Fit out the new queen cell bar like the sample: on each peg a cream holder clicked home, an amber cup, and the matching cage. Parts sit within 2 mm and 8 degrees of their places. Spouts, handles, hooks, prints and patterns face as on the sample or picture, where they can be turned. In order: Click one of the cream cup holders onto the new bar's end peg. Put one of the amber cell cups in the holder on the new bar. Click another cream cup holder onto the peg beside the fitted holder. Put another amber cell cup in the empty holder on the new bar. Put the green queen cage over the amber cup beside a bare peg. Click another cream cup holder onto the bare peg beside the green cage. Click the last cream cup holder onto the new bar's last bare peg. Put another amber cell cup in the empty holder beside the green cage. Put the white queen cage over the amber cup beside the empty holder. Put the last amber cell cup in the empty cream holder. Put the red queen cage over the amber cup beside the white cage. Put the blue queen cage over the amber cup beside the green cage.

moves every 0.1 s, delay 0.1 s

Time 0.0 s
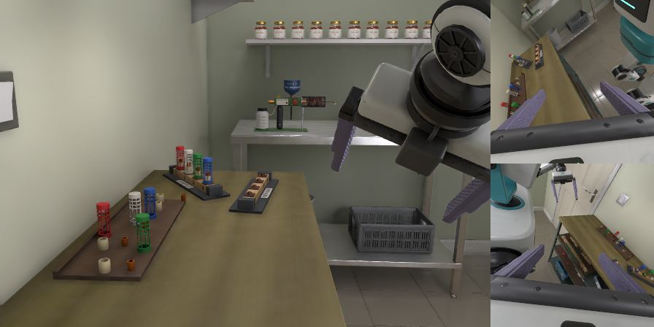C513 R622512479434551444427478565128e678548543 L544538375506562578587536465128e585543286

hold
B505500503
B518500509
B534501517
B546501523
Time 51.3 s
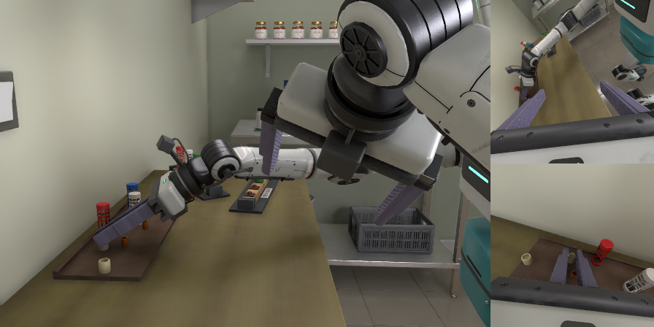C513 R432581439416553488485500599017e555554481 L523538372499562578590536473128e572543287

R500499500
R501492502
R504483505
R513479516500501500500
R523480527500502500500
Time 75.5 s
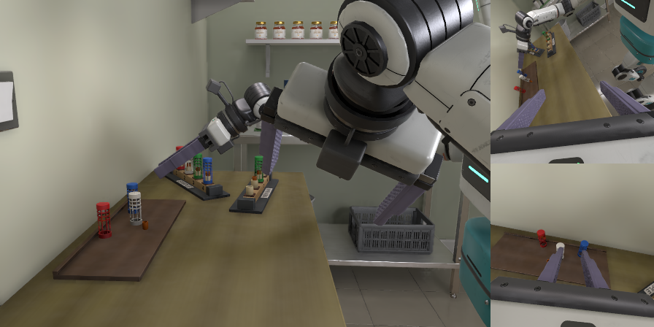C513 R448559478418557498497500600042e563549512 L523538372499562578590536473128e572543286

R476520487
R485521495
R491518499
R495516501
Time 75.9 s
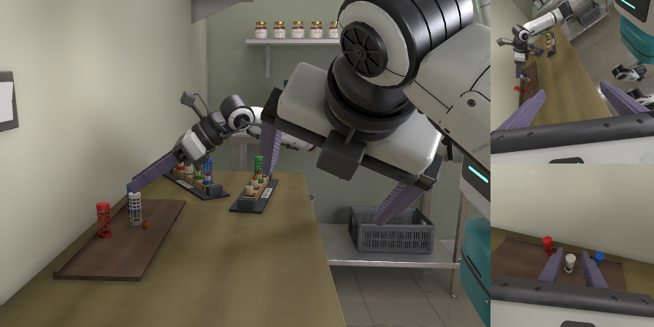C513 R440566473418557496495500600042e560550506 L523538372499562578590536473128e572543287

R496514500
R498508500
R499503500
hold
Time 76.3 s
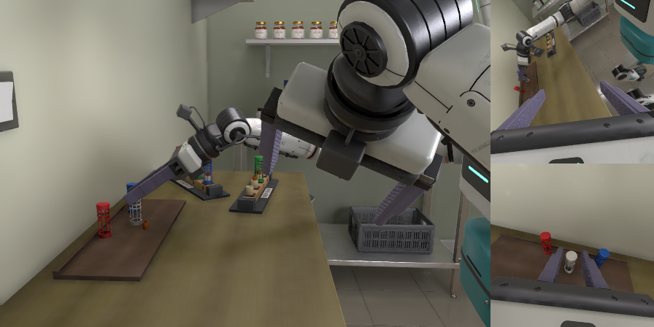C513 R438571473418556496495500600042e560552505 L523538372499562578590536473128e572543287

hold
R501500500500500500473
hold
R500500500
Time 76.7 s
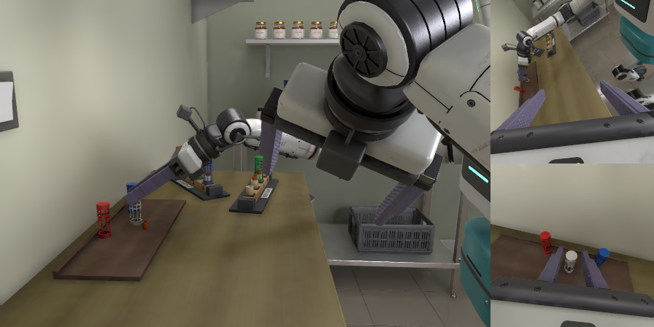C513 R438572473417556496495500600042e560552505 L523538372499562578590536473128e572543287

hold
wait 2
R500499500
R502491502
R506481505
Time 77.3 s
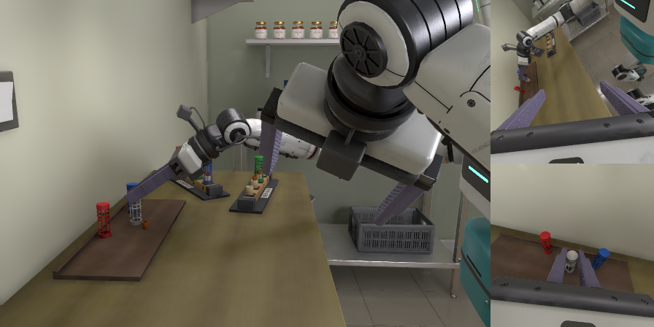C513 R438571473418556496495500600024e560552505 L523538372499562578590536473128e572543287

R517477514500501500500
R529477524500503500500
R537483530500505500500
R541488533500507500500
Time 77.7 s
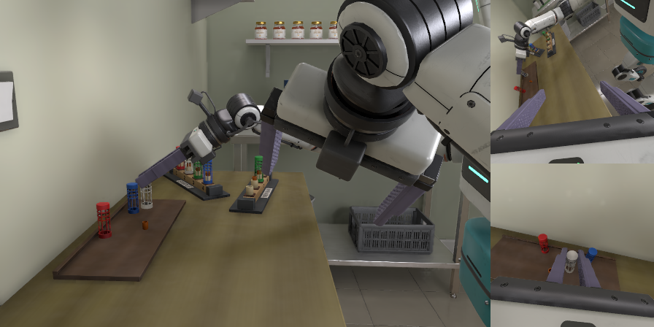C513 R447561480417556499498500600024e566550517 L523538372499562578590536473128e572543287

R542491534500507499500
R542492535500506499500
R542493535499506499500
R543493534499506499500
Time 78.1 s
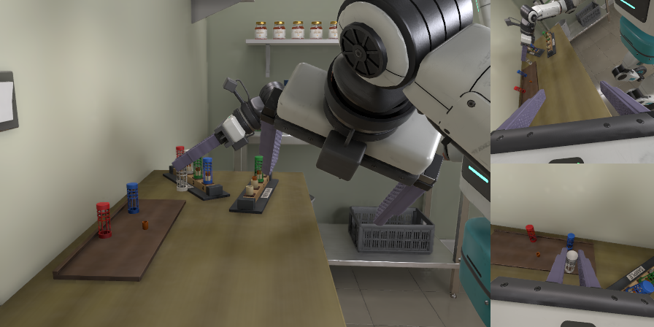C513 R463558493417556506507500600024e576551528 L523538372499562578590536473128e572543286

R543492534500506499500
R543493534500506499500
R542493535500507500500
R542494535500508500500
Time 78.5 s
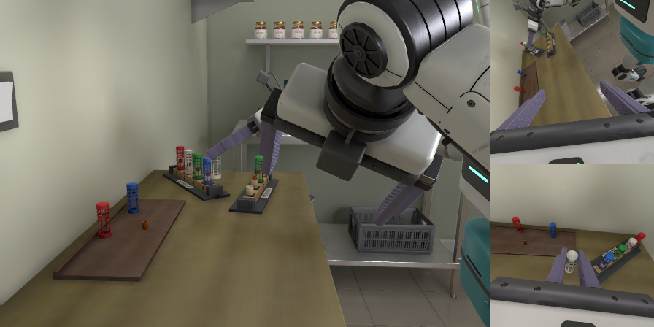C513 R482554508418556513516500599024e590551540 L523538372499562578590536473128e572543286

R541498534500507499500
R538503530500505499500
R527508522500503499500
R515511512
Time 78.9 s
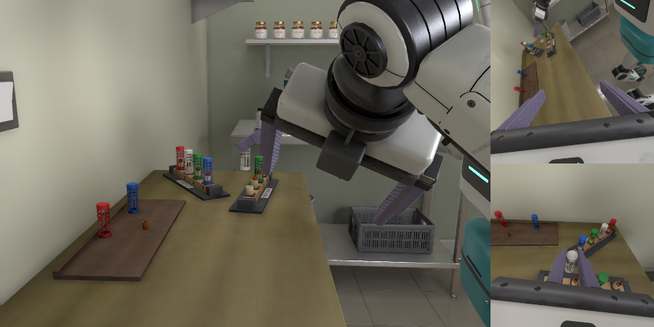C513 R499553522420556521525500597024e608549548 L523538372499562578590536473128e572543286

R506509505
hold
hold
hold
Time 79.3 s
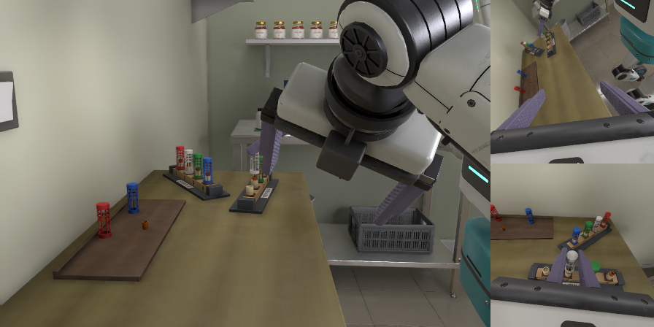C513 R503556526420556522526500597024e614549549 L523538372499562578590536473128e572543286

R499503500500501500500
R499507500
R500509500
R501509500
R500508500
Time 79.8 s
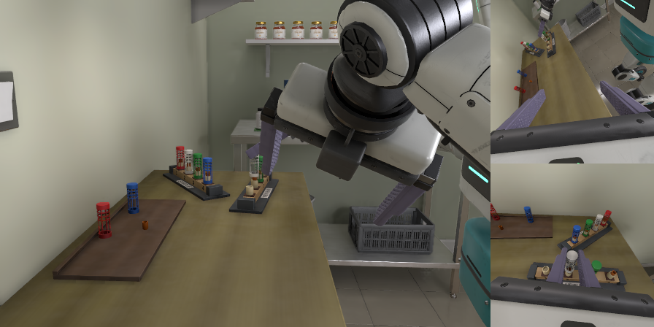C513 R503559526420556522527500596024e614550549 L523538372499562578590536473128e572543287

R499508500
R500510500
R501511500
R500515500
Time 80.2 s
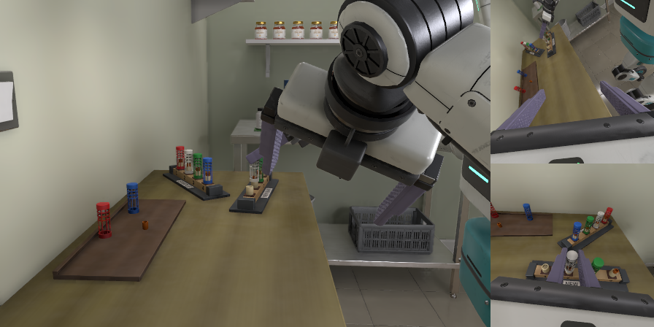C513 R503562526420556522527500596024e616551550 L523538372499562578590536473128e572543287

R499516501500500498500
R499517501499500497500
R500516500499501496500
R500514500
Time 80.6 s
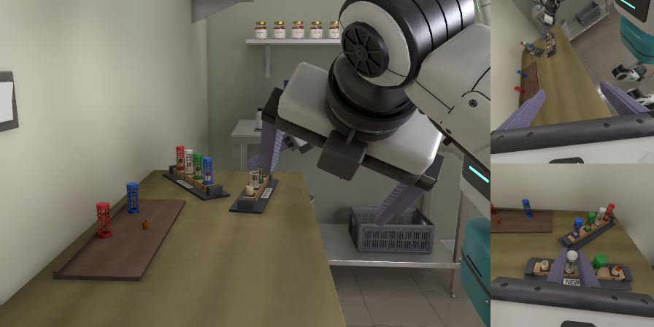C513 R503566526421557522527500596024e616552550 L523538371499562578590536473128e572543286

hold
hold
R500508500500499498500
R500502501500499500512
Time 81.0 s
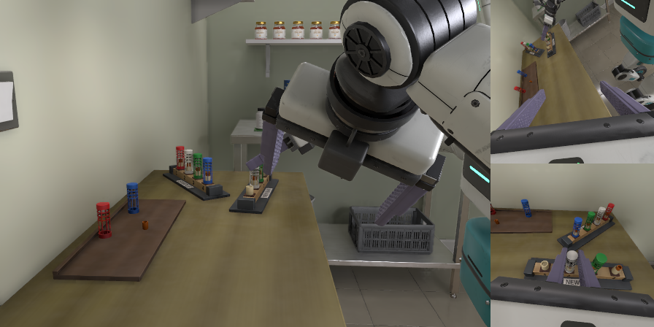C513 R503566525420556523527500596024e616552550 L523538371499562578590536473128e572543286

R500501501500500500500
hold
hold
hold
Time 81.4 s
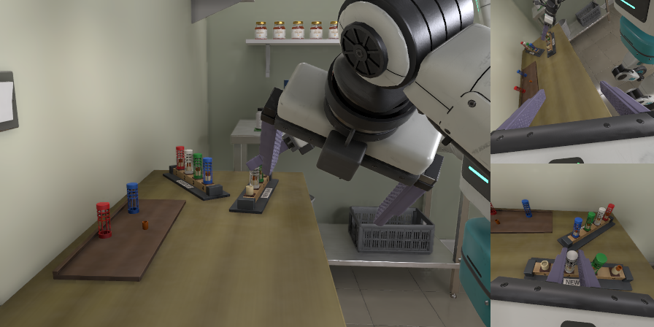C513 R503566526420556522527500596032e617552550 L523538372499562578590536473128e572543287

hold
R500498499
R502490498
R502482495500500500492e494493500
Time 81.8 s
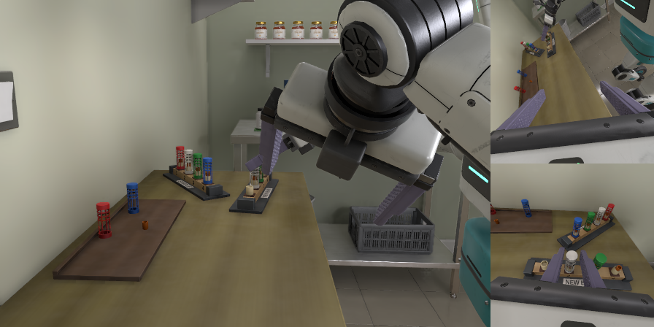C513 R503566526420556523527500596036e617552550 L523538372499562578590536473128e572543287

R493478484500499500500
R482480472500497500500
R472491464500495499500
R465502461500493499500
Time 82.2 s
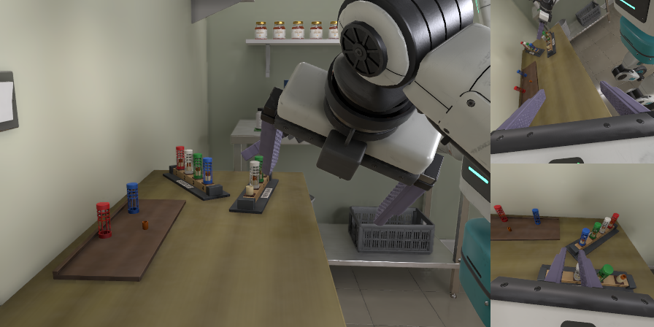C513 R497557515420557519523500597028e603551546 L523538372499562578590536473128e571544287

R462509461500493500500
R463510462500493500500
R463510462500493500500
R463510461500494500500
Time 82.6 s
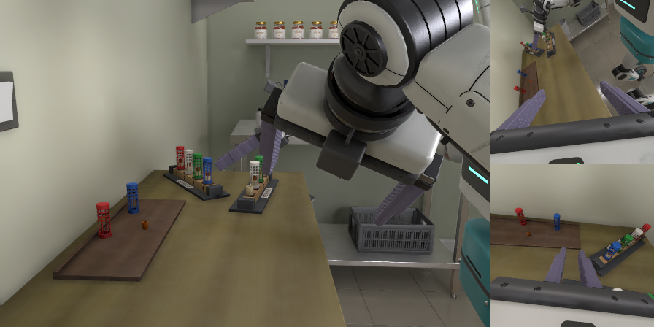C513 R480561498419558510513500599028e586554536 L523538372499562578590536473128e571544287

R463511461500494500500
R463511462500494500500
R463511462500493500500
R463511462500493500500
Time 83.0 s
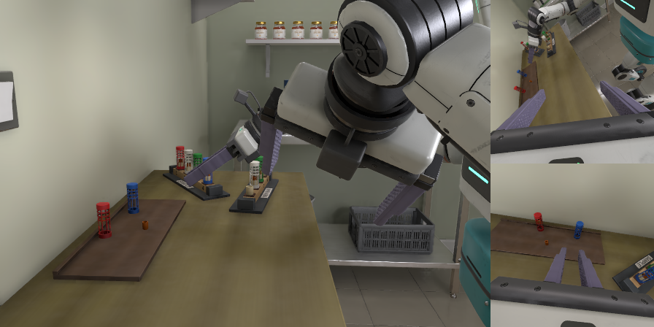C513 R466566483419559504505500600028e575555526 L523538372499562578590536473128e571544287

R463513463499493501500
R464517466499494501500
R470522476
R478525486
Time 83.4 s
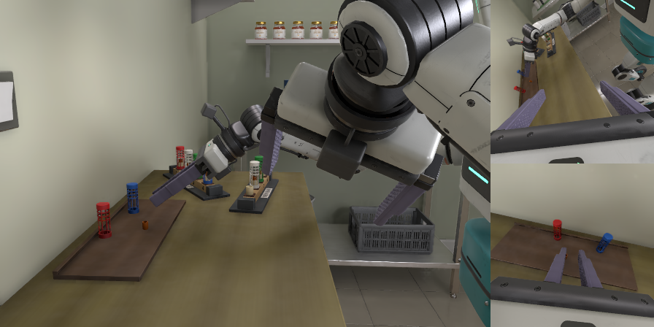C513 R450572467419559496496500600028e565556512 L523538372499562578590536473128e571544287

R487523494
R493517499
R497510501500499500500
hold
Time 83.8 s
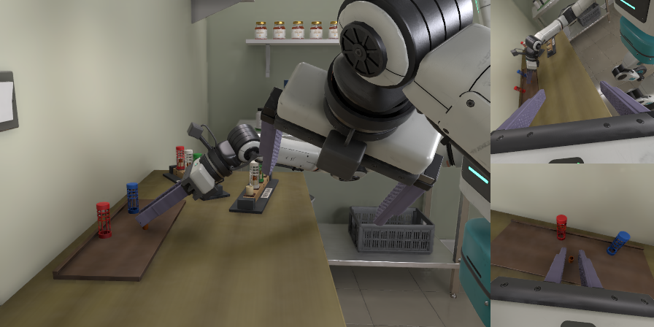C513 R445581464419559496495500600028e562559506 L523538372499562578590536473128e571544287

R500500501
hold
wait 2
R501500499
R502500499500500500478
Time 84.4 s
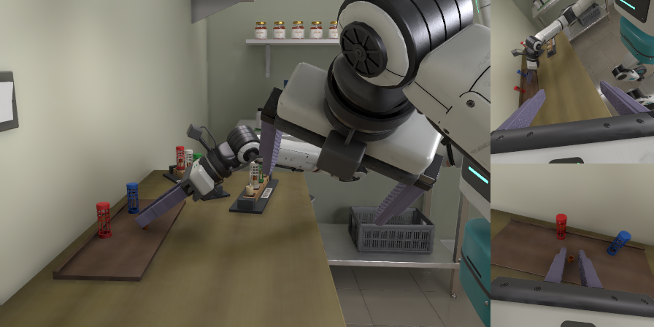C513 R445581465419559496495500600028e562559506 L523538372499562578590536473128e571544287

hold
R500501500
hold
hold
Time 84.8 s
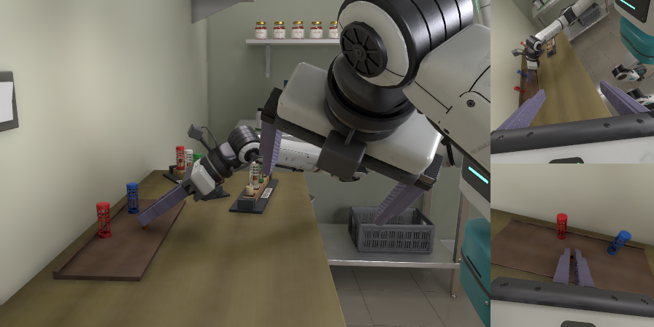C513 R446581464419559496495500600011e562559506 L523538372499562578590536473128e571544287

hold
R500499500
R502491501
R506482504500501500500
R517477514500502500500e507490518
R528478524500503500500
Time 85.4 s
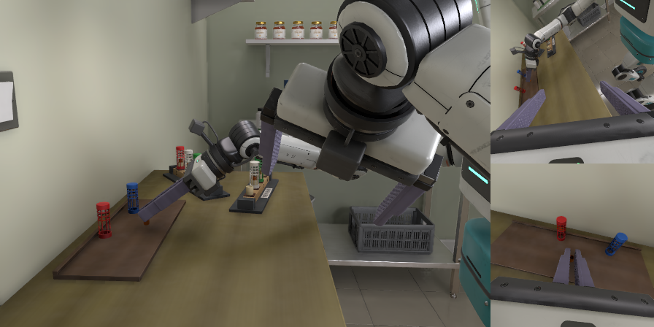C513 R448576466419559496496500600011e563557510 L523538372499562578590536473128e572543287

R536483530500505500500
R540489533500506500500
R542492534500506499500
R542493535500506499500
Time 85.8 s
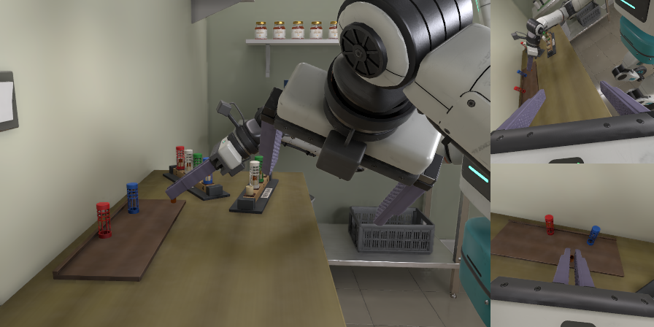C513 R464569479419558502503500600011e574557524 L523538372499562578590536473128e572543286

R542493535500506499500
R542493534500506499500
R543493534500507499500
R542495534500508499500
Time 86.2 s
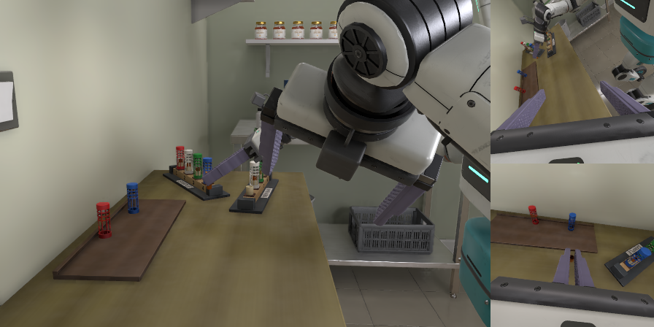C513 R482566494419558510512500599011e588556537 L523538372499562578590536473128e572543286

R541499533500507499500
R537503531500505500500
R526509522
R514513512
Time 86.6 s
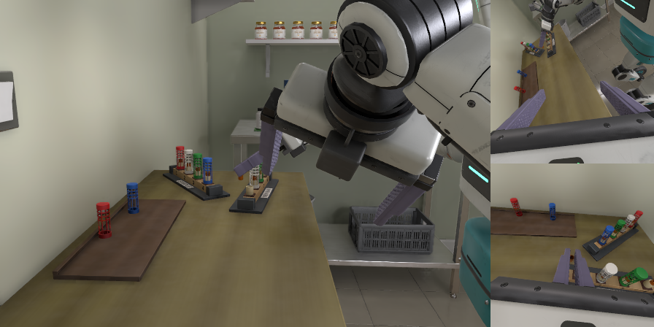C513 R499566507420558517521500598011e603555545 L523538372499562578590536473128e572543286

R506509505
hold
hold
hold
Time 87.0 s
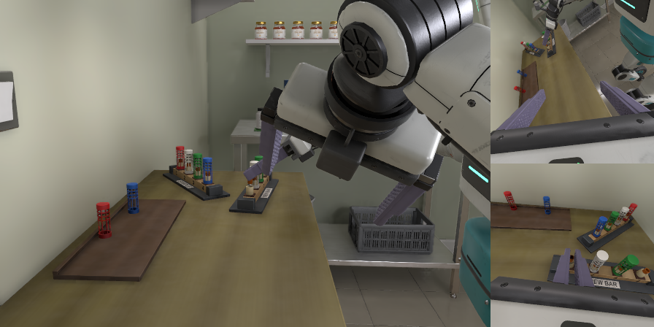C513 R501569509421558517521500598011e606555546 L523538372499562578590536473128e572543286

R499503500
R499505500
R499506500500501499500e500499501
R500506500
R500507501
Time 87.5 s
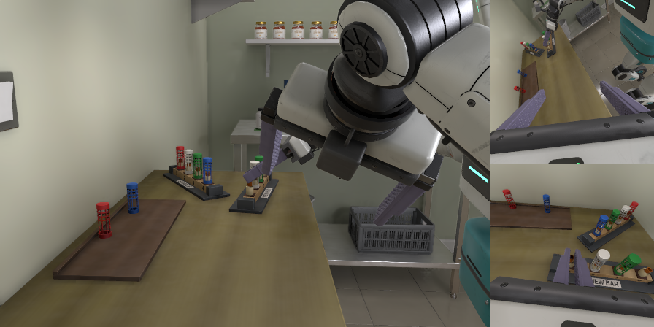C513 R501570509421559517521500598011e606555546 L523538372499562578590536473128e572543286

R501509500500500499500
R501512500500500497500
R501513500499500496500
R501513500
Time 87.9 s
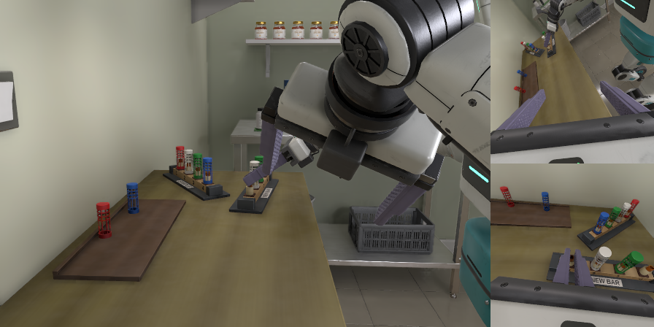C513 R501572509421559518522500598011e606556546 L523538371499562578589536473128e572543286

hold
hold
R500507500500499498500
R500502500500499500513
R500501500500500500500
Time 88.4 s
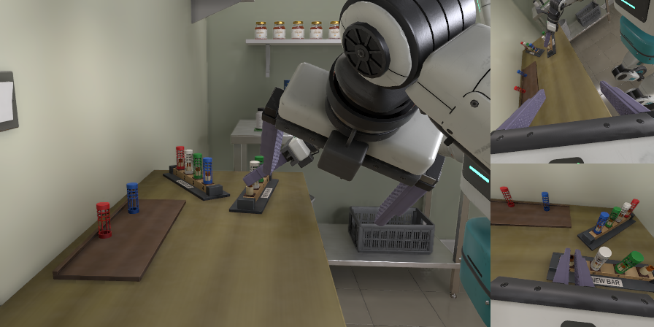C513 R501572509421559517521500598011e606556546 L523538371499562578590536473128e572543286

hold
hold
R500498499
R500490498
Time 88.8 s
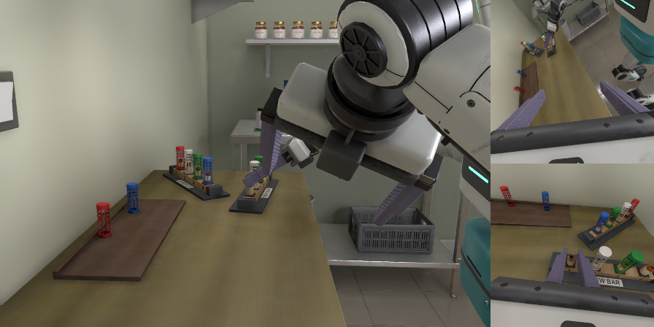C513 R501573509421559517521500598024e607556546 L523538372499562578590536473128e572543287

R498482494500499500518
R486479485500498500500
R472481475500496501500
R462487469500493502500
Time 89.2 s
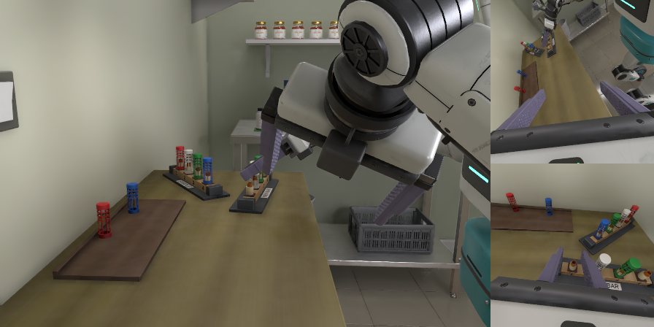C513 R498566506421559516520500598042e601555545 L523538372499562578590536473128e572543287

R458492468500491503500
R456494467500491503500
R455496467500491502500
R455496467500492502500e469495475
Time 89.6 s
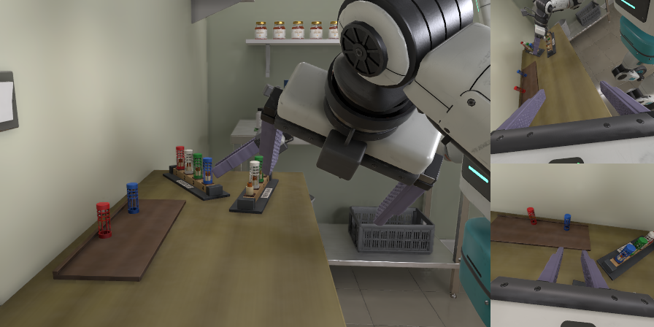C513 R481562492418557507508500600042e585555535 L523538372499562578590536473128e572543287

R455496467500492503500
R456496467500492503500
R456497467500492503500
R455496467500492503500
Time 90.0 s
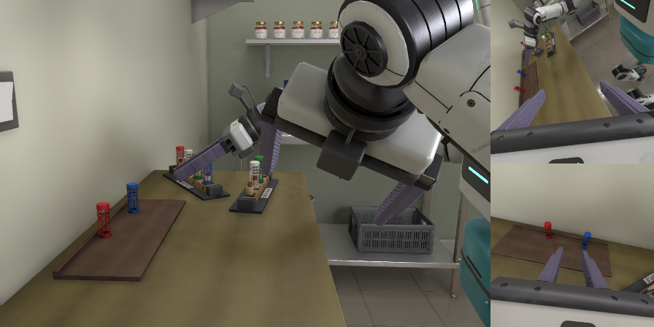C513 R459560476416554495495500600042e569553519 L523538372499562578590536473128e571544287

R455497467500491503500
R456499468500490503500
R457502470499491503500
R463510476499495503500
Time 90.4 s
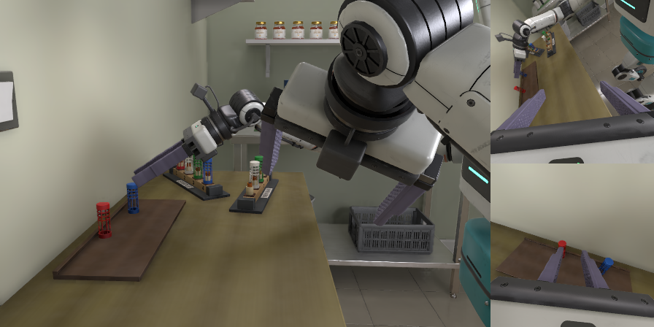C513 R439559461416552484481500598042e558548502 L523538372499562578590536473128e571544287

R470518483500498502500
R480522491
R489520497
R494518500
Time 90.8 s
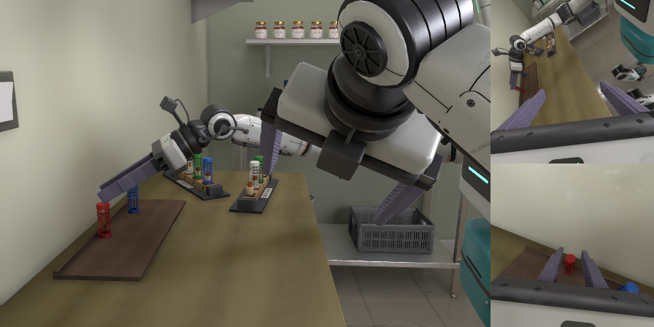C513 R429565455416551480477500597042e555547491 L523538372499562578590536473128e571544287

R496515500
R497509500
hold
R500500500
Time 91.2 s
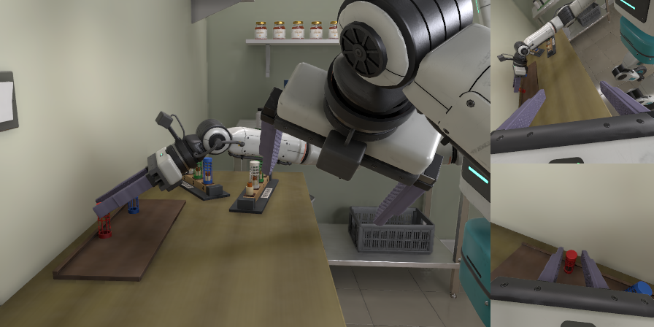C513 R427572455416550481478500597042e555549488 L523538372499562578590536473128e571544287

hold
hold
R501499499
R501499498500500500473
hold
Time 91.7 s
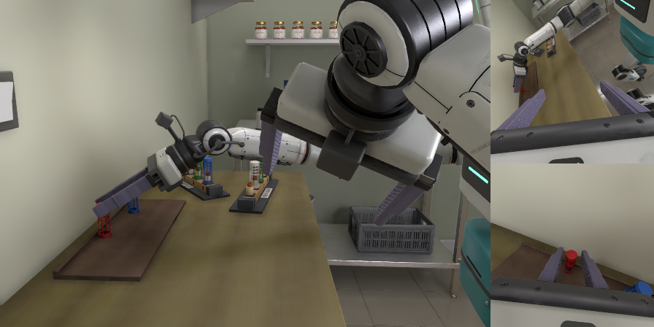C513 R427572454416550481478500597042e555550488 L523538372499562578590536473128e572544287

hold
hold
hold
hold
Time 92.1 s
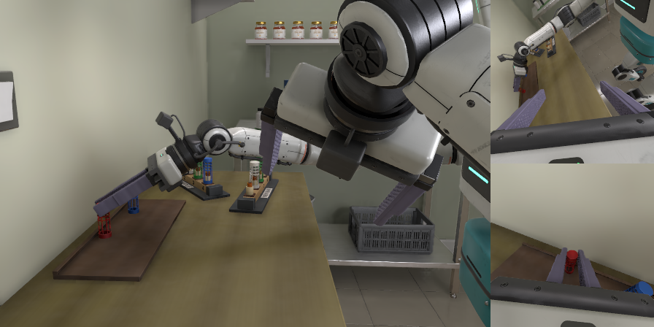C513 R427571454416550481478500597024e555550488 L523538372499562578590536473128e572544287

R501498500
R502490502
R505482505
R516478512500501500500
R527479520500504500500
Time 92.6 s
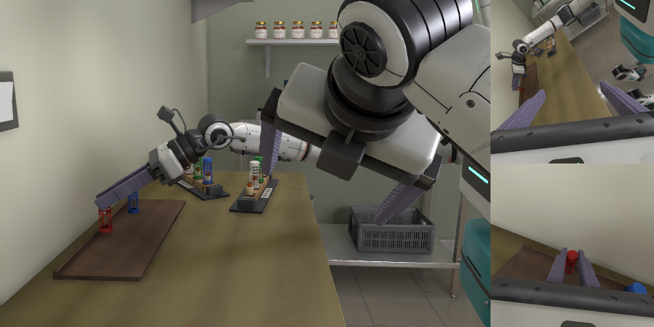C513 R429566455416550481478500598024e556548494 L523538372499562578590536473128e572544287

R535484527500508500500
R539489530500512499500
R542492532500512499500
R543493533500511499500
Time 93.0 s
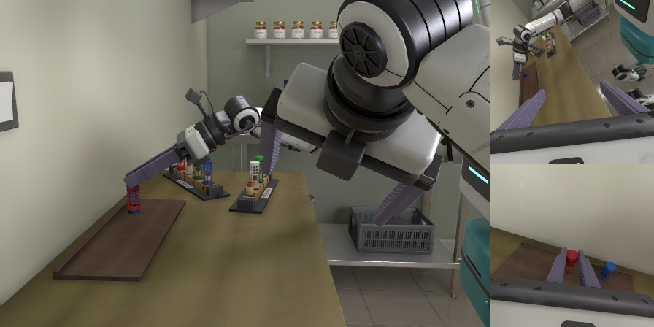C513 R444559467414550493491500600024e564551512 L523538372499562578590536473128e572544287

R543493533500511499500
R543494533500511499500
R543494533500510499500
R543493534500510500500
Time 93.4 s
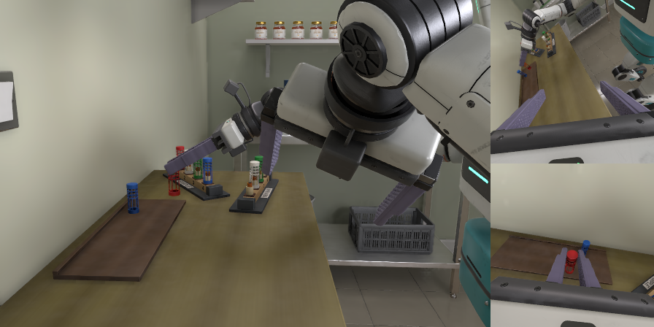C513 R463556482414550506507500600024e574553525 L523538372499562578590536473128e572544287

R543493533500511499500
R543494533500511499500
R543495533500513499500
R542496532500514499500
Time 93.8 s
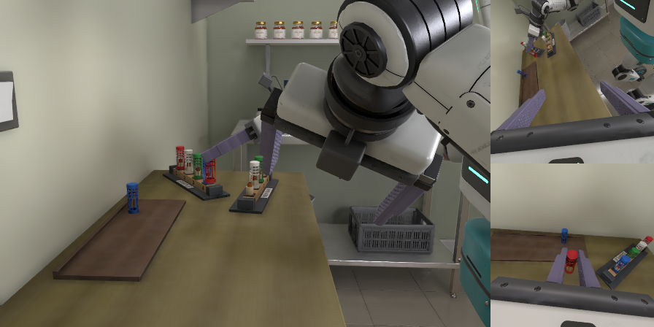C513 R482553496415550520523500597024e584552535 L523538372499562578590536473128e572544287

R539499530500511499500
R535503527500507499500
R525509519500504499500
R514512511
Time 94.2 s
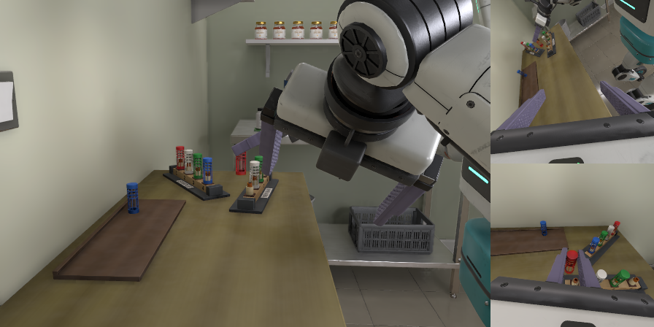C513 R497552507419550530535500594024e592552540 L523538372499562578590536473128e572544287

R506509505
hold
hold
hold
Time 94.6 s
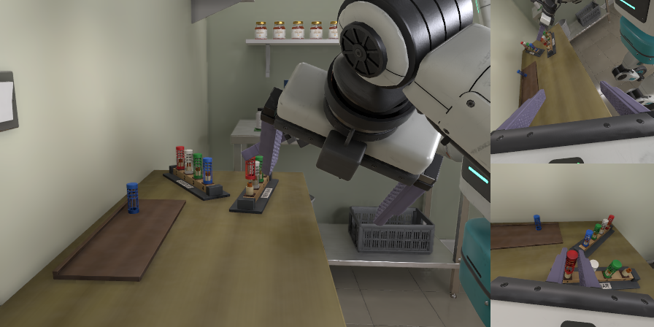C513 R501556510420551532537500593024e596553543 L523538372499562578590536473128e572544287

R499504500500500501500
R499508500
R499510500
R499509500
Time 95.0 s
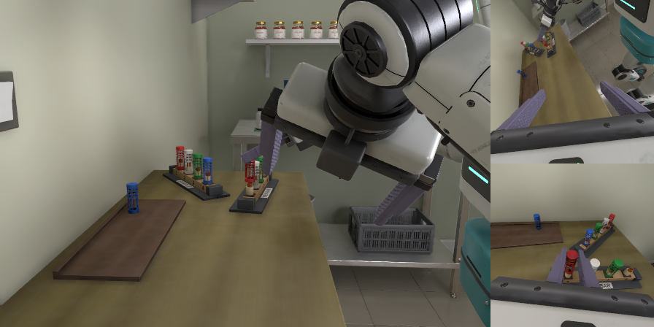C513 R500558510419550532537500593024e597554543 L523538372499562578590536473128e572544287

R500509500
R500509500
R500509500
R500510500
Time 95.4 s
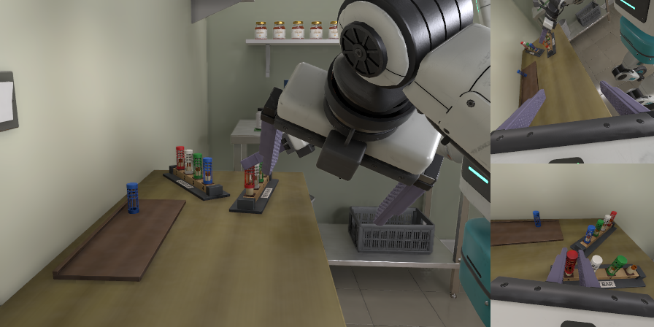C513 R500562510419550532537500593024e598556543 L523538372499562578590536473128e572544287

R500514500499500499500
R500517500499500498500
R500517500499500497500
R500517500499500496500
